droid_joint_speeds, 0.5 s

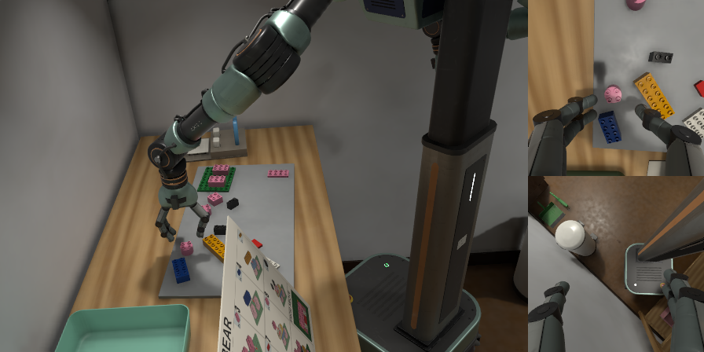R joints -58 4 140 0 -102 -91, 45 -256 164, -34 -5 -94, -7 100 -3, 126, tips 0 -75 146, 12 74 147, -12 74 147. L joints -35 65 70 81 -49 21, 220 653 77, 1 0 -100, -69 -72 0, 52, tips 0 35 146, 12 -33 147, -12 -34 147. Torso joints 862. Base. Camera -647 1112 839, 65 -54 -54, -67 -74 -7

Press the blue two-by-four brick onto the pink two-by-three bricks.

[0.00, 0.01, 0.00, 0.00, 0.00, 0.00, 0.00, 0.000, 0.000, 0.000, 0.000, 0.000, 0.000, 0.000, 0.000, 0.000, 0.09, -0.06, -0.44, 0.25, -0.01, 0.03, 0.59, 0.000, 0.000, 0.000, 0.000, 0.000, 0.000, 0.000, 0.000, 0.000, 0.000, 0.000, 0.000, 0.000]
